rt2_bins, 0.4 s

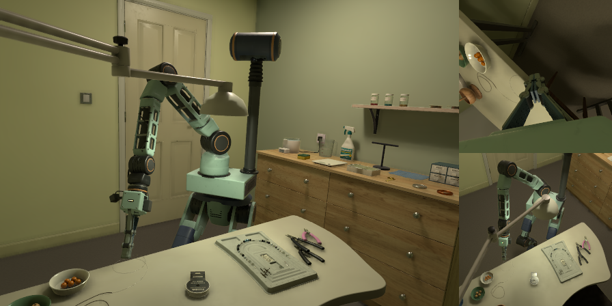R 540 -76 757, 46 13 -88, -83 -28 -48, 0. Camera 1238 474 1232, -93 -31 -17, -33 94 5

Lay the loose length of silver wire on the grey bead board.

0 128 128 153 128 128 128 255
